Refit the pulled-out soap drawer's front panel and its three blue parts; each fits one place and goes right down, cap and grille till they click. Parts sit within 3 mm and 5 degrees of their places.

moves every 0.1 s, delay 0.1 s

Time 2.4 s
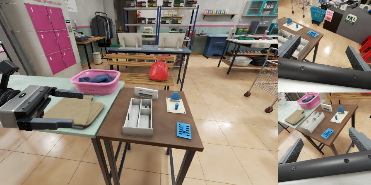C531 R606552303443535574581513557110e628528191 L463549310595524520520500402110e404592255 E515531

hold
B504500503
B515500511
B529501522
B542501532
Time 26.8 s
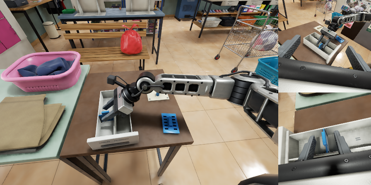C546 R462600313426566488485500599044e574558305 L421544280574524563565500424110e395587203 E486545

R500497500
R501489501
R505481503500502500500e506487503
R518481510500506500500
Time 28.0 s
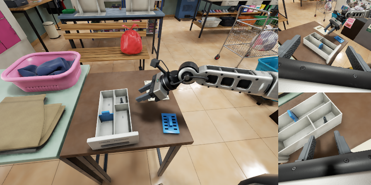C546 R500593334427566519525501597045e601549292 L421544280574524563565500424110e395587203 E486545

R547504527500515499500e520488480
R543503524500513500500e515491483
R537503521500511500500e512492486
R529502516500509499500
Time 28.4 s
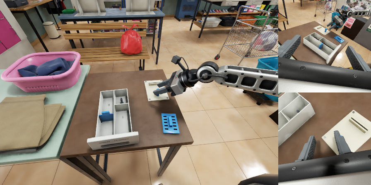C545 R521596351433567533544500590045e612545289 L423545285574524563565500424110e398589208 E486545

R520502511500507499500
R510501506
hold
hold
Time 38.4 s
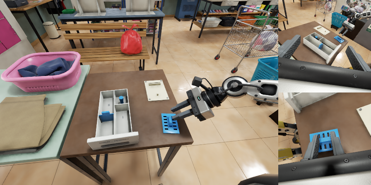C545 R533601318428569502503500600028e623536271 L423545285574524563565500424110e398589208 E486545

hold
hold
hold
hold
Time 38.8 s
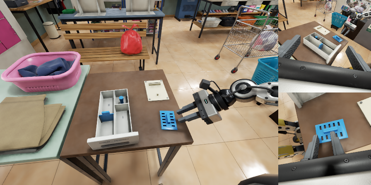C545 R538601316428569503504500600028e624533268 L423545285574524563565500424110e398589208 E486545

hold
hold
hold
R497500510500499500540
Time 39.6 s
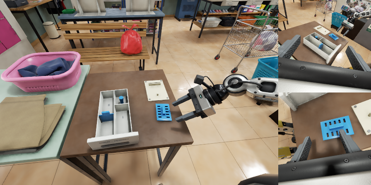C545 R535602324428569502503500600068e622538274 L423545285574524563565500424110e398589208 E486545

R480520510500500500500
R484519502
R489514500
R495507500
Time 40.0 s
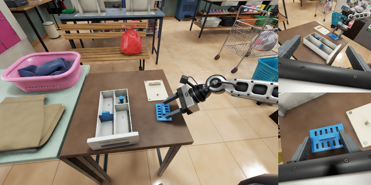C545 R528608330428569502503500600068e616547282 L423545285574524563565500424110e398589208 E486545

R499502500
hold
hold
R499500502
R498500504
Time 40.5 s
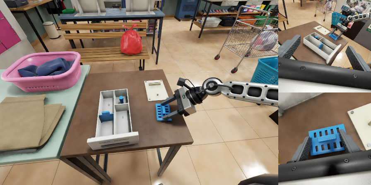C545 R526611330428569502503500600068e616548283 L423545285574524563565500424110e398589208 E486545

R499500504
hold
hold
hold
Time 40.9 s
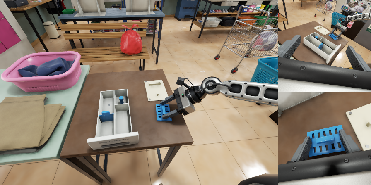C545 R525611331428569502503500600068e615548284 L423545285574524563565500424110e398589208 E486545

R500500500500500500460
R500500500500500500460
R500500500500500500460
R500500500500500500460
R500500500500500500490
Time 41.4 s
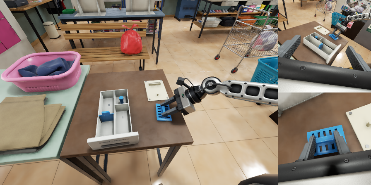C545 R525611331428569502503500600043e615548284 L423545285574524563565500424110e398589208 E486545

R500500500500500500490
R500496500500500500490
R500489500
R500480500
R500472500
R500470499
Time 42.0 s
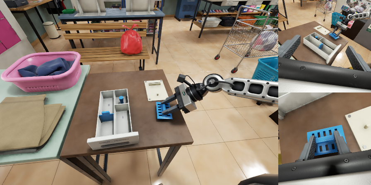C545 R525607331428569502503500600043e616547283 L423545285574524563565500424110e398589208 E486545

R500472499
R500480500
R500491500
hold
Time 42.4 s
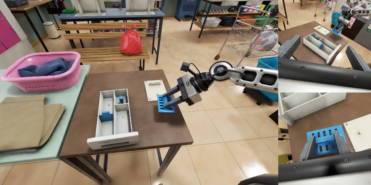C545 R525594331428569502503500600043e617543282 L423545285574524563565500424110e398589208 E486545

hold
R489500503500499500500e494502510
R477500507500497500500
R467499510500496500500
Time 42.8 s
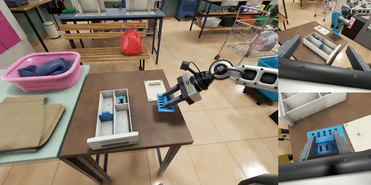C545 R524594331428569502502500600043e616543283 L423545285574524563565500424110e398589209 E486545

R460499511500496500500
R454499512500496500500
R450499513500495500500
R449499514501495500500
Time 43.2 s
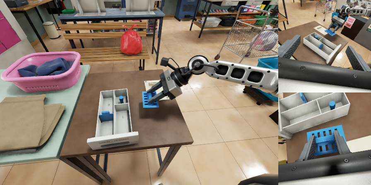C545 R506593336428569497496501600043e605549297 L423545285574524563565500424110e398589209 E486545

R450499514501495500500
R455500512500495500500e458503525
R463501510500496500500
R474503508
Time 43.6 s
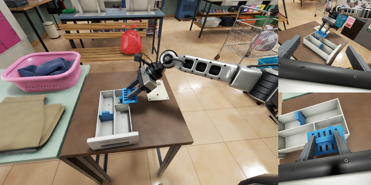C545 R485594342429570490487501599043e586553310 L423545285574524563565500424110e398589208 E486545

R484506504500499500500
R493504502
hold
hold
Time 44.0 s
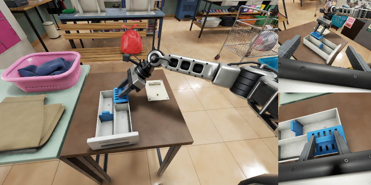C545 R476595344429570489485501599043e577554313 L423545285574524563565500424110e398589208 E486545

hold
R500501500501500501500
R499503500
R499504500
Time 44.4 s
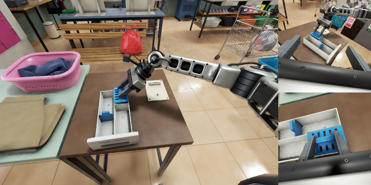C545 R476595344429569489485500599043e578554313 L423545285574524563565500424110e398589208 E486545

R500505500
R500507500
R500509500
R500508500500499500500
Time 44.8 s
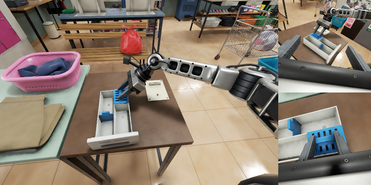C545 R476598344428569490485500599043e577556313 L423545285574524563565500424110e398589208 E486545

R500507500
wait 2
R500504500
R500502500
R500499500
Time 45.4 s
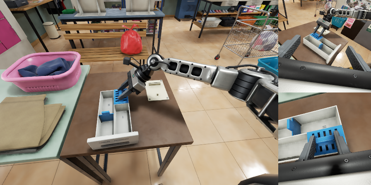C545 R476598344428569489485500599043e577556313 L423545285574524563565500424110e398589209 E486545

R500497500
R500496500
hold
hold
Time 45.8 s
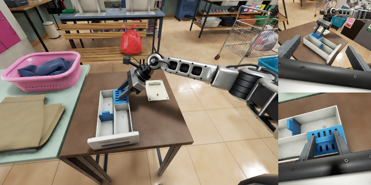C545 R476598344429569489484499599043e577556313 L423545285574524563565500424110e398589208 E486545

hold
R500501499
R500502499
R500502500
hold
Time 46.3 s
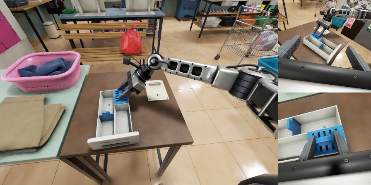C545 R476598344429569489484500599043e577556312 L423545285574524563565500424110e398589208 E486545

hold
R500500500500500500537
hold
hold
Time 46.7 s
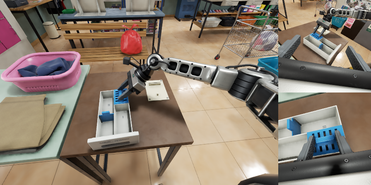C545 R476598344429569489484500599063e577556313 L423545285574524563565500424110e398589208 E486545

hold
R501499500
R501491500
R501482500
R506475500
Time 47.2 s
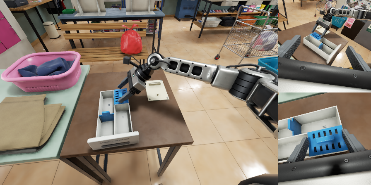C545 R476598344429569489484500599080e577555313 L423545285574524563565500424110e398589208 E486545

R514471502
R522469504
R527470504
R526475503
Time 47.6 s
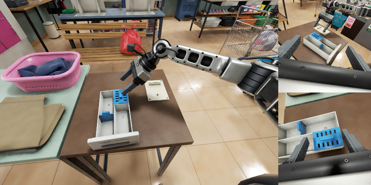C545 R482584345429569489484500599080e582550312 L423545285574524563565500424110e398589208 E486545

R522479503
R516484503
R512489502
R507495501
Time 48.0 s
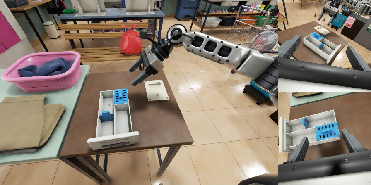C545 R492575346429569489484500599080e589546310 L423545285574524563565500424110e398589208 E486545

hold
hold
hold
hold
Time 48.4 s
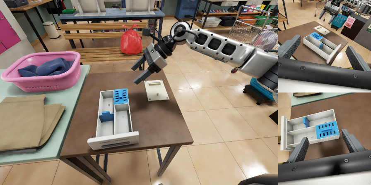C545 R494573346429569489484500599080e590545310 L423545285574524563565500424110e398589208 E486545

hold
hold
hold
hold
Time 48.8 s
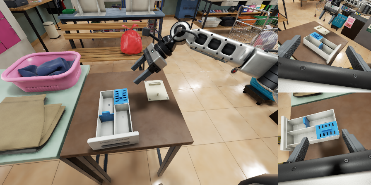C545 R494573346429569489484500599080e590545310 L423545285574524563565500424110e398589208 E486545

hold
hold
hold
hold
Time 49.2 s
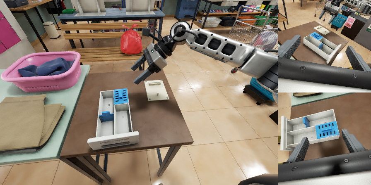C545 R494573346429569489484500599080e590545310 L423545285574524563565500424110e398589208 E486545

done
